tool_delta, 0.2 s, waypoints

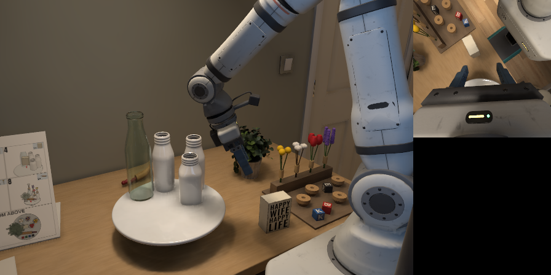R 97 363 743, 44 90 1, 1 0 -100, 66. Base. Camera 591, 0 37 93, 100 0 0

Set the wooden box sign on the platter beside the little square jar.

R502494544510522485500 B500500500
